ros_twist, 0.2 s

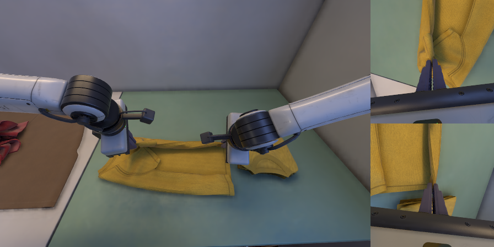R 470 -122 843, 52 -2 -85, 85 -4 52, 3. L 425 193 880, 35 8 -93, -90 -26 -36, 5. Base. Head 3 45. Camera 151 4 1260, 71 4 -71, 5 -100 0

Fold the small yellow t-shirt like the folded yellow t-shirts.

right_twist: {linear: {x: -0.015, y: -0.001, z: -0.012}, angular: {x: 0.00, y: -0.15, z: 0.00}}
right_gripper: {position: 0.000}
left_twist: {linear: {x: -0.052, y: 0.000, z: -0.048}, angular: {x: 0.01, y: -0.09, z: 0.25}}
left_gripper: {position: 0.007}
cmd_vel: {linear: {x: 0.000, y: 0.000}, angular: {z: 0.00}}
head: {pan: 0.00, tilt: 0.00}
